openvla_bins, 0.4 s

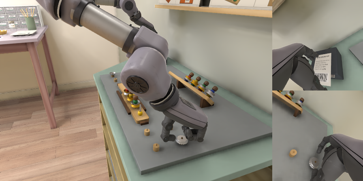R 120 124 470, 2 89 45, 99 -9 12, 26, tips 15 18 109, 23 75 110, 5 44 74, -11 40 66, -27 37 59. L 62 -280 1057, 2 90 45, -90 22 -39, 96, tips 15 12 123, 26 -105 124, 5 -106 125, -16 -106 122, -40 -102 103. Base. Camera 351, -2 -90 -45

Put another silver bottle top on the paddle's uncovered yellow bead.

128 136 133 128 128 128 47 129 133 128 128 124 128 128 128 128 128 128 128 128 128 128 128 128 128 128 128 128 255 128 128 128 128 128 128 128 128 128 128 128 128 128 128 128 128 128 128
